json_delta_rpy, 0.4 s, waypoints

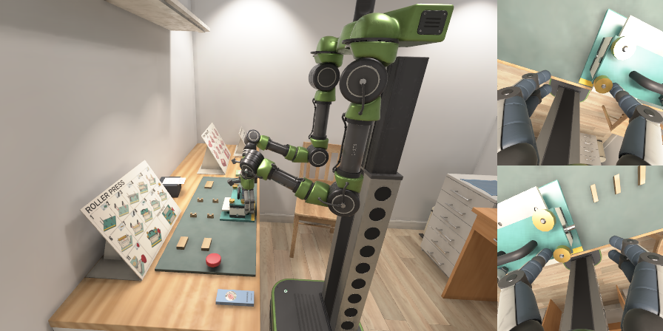R 415 -151 965, 0 0 -100, -23 -97 0, 85, tips 0 -52 146, 12 51 146, -12 51 147. L 406 45 964, 0 0 -100, 25 -97 1, 86, tips 0 52 146, 12 -51 147, -12 -51 147. Base. Camera 377 961 1510, 3 -93 -37, -100 -4 3

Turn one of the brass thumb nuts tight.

{"right": {"position": {"x": 20.8, "y": -19.2, "z": 0.0}, "rotation": {"roll": -0.2, "pitch": -0.3, "yaw": -0.1}, "thumb": {"thumb_x": 0.0, "thumb_y": 0.0, "thumb_z": -0.3}, "index": {"index_x": 0.0, "index_y": 0.3, "index_z": 0.0}, "middle": {"middle_x": 0.0, "middle_y": 0.5, "middle_z": -0.4}}, "left": {"position": {"x": -6.4, "y": 34.8, "z": 0.0}, "rotation": {"roll": 0.3, "pitch": 0.2, "yaw": -0.2}, "thumb": {"thumb_x": 0.0, "thumb_y": -0.4, "thumb_z": 0.0}, "index": {"index_x": 0.0, "index_y": -0.4, "index_z": 0.0}, "middle": {"middle_x": 0.0, "middle_y": -0.4, "middle_z": 0.0}}, "base": {"forward": -0.4, "left": -0.1, "turn_left": 0.0}}
